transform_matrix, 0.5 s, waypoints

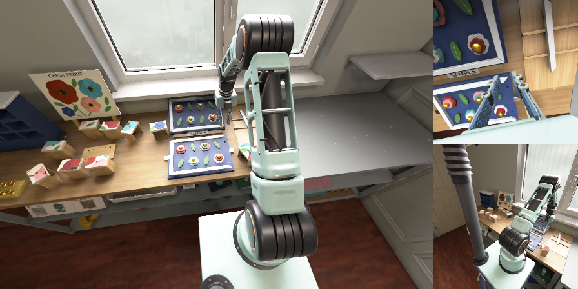R 594 0 109, -2 0 -100, 7 -100 0, 31. Base. Head -8 54. Camera -8 125 740, 58 -8 -81, -14 -99 0
matrix: 0.997 0.074 -0.021 0.594 0.074 -0.997 -0.001 0.000 -0.021 0.000 -1.000 0.109; gripper: 0.031
base: 0.000 0.000 0.000
head: -0.136 0.943

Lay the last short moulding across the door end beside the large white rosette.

matrix: 0.995 0.104 -0.007 0.654 0.104 -0.995 -0.001 -0.132 -0.007 0.001 -1.000 0.098
